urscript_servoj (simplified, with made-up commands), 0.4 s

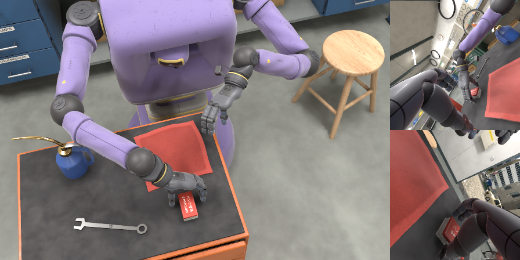R joints 92 23 -76 67 94 -57 -59, 682 -80 869, 37 0 -93, 0 100 0, 72, tips 17 -4 106, 26 84 107, 7 84 107. L joints 69 31 -47 127 37 -68 23, 540 45 985, 49 -24 -84, -54 68 -51, 72, tips 17 4 106, 26 -84 107, 7 -84 107. Torso joints 215. Camera 1178 -136 1955, -55 10 -83, 25 97 -4
right: servoj([1.6090, 0.4020, -1.3208, 1.1739, 1.6444, -0.9907, -1.0312])
right: rq_move(33)
right: set_thumb([0.017, -0.004, 0.106])
right: set_index([0.026, 0.084, 0.107])
right: set_middle([0.007, 0.084, 0.107])
left: servoj([1.2041, 0.5452, -0.8213, 2.2177, 0.6503, -1.1943, 0.4044])
left: rq_move(33)
left: set_thumb([0.017, 0.004, 0.106])
left: set_index([0.026, -0.084, 0.107])
left: set_middle([0.007, -0.084, 0.107])
set_torso([0.215])

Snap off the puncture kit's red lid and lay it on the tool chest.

right: servoj([1.5979, 0.3988, -1.3216, 1.1704, 1.6392, -0.9823, -1.0356])
right: rq_move(32)
left: rq_move(32)
left: set_middle([0.007, -0.083, 0.106])
